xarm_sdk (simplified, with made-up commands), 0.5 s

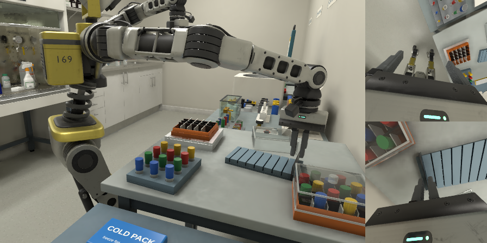R 443 -589 65, 0 0 -100, -45 89 0, 12. L 402 27 326, 0 0 -100, 0 -100 0, 110. Base. Camera -175 -983 337, 50 82 -28, 86 -51 3
right.set_servo_cartesian([442.7, -588.5, 64.6, -179.8, -0.2, -153.0])
right.set_gripper_position(91)
left.set_servo_cartesian([402.1, 26.8, 325.9, 180.0, 0.0, 0.0])
left.set_gripper_position(850)
base.move(0.0, 0.0, 0.0)

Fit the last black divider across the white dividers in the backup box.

right.set_servo_cartesian([442.6, -588.8, 43.1, -179.8, -0.2, -153.0])
left.set_servo_cartesian([402.2, 26.6, 325.9, 180.0, 0.0, 0.0])
